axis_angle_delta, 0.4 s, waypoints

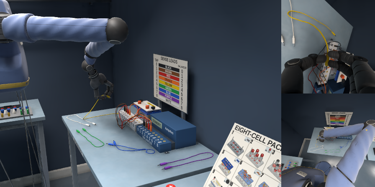R 647 -46 191, 49 23 -84, 82 22 53, 3, tips 0 -16 159, 15 9 160, -15 11 161. Base. Camera 88 -1854 690, 39 88 -25, 91 -41 -2

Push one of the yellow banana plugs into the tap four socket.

position: 1.4 -2.2 0.4; rotation: 0.85 -0.18 -0.50 25.5; gripper: 0.0; thumb: 0.0 1.5 -0.9; index: 0.0 -1.0 -0.6; middle: 0.0 -1.4 -0.8
base: 0.0 0.0 0.0
